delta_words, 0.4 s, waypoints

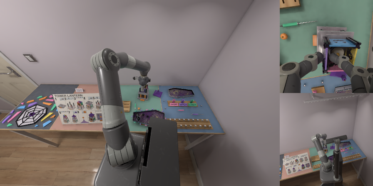R 36 699 690, 1 100 9, 20 -9 97, 13, tips 0 -19 176, 30 107 170, 0 17 178, -30 111 168. Base. Head -78 48. Camera 859, 0 74 67, 100 0 0

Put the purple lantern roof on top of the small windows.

R up 11 open 1t500499500i500516488m500501500r500513490
